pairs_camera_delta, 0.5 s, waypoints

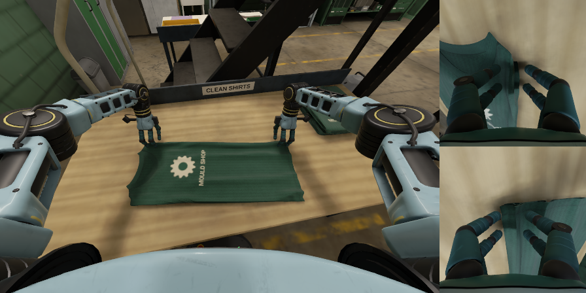R 285 -28 681, 1 78 62, 1 62 -78, 37, tips 18 -26 131, 19 27 131, -19 26 131, -19 -27 131. L -308 -25 679, 0 78 63, -1 -63 78, 37, tips 18 26 131, 19 -27 131, -19 -27 131, -19 26 131. Base. Head 0 54. Camera 571, 0 -58 -82

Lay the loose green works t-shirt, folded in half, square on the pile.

R: position x=+2 y=-49 z=-81 rotation rx=+15.9 ry=-0.3 rz=+0.4 grip=-1 thumb thumb_x=+0 thumb_y=+0 thumb_z=+0 index index_x=+0 index_y=+0 index_z=+0 middle middle_x=+0 middle_y=+0 middle_z=+0 ring ring_x=+0 ring_y=+0 ring_z=+0 | L: position x=-1 y=-50 z=-80 rotation rx=+16.2 ry=-0.3 rz=+0.2 grip=-1 thumb thumb_x=+0 thumb_y=+1 thumb_z=+0 index index_x=+0 index_y=+0 index_z=+0 middle middle_x=+0 middle_y=+0 middle_z=+0 ring ring_x=+0 ring_y=+0 ring_z=+0 | base forward=+0 left=+0 turn_left=+0.0 | head pan=-0.2 tilt=-0.1
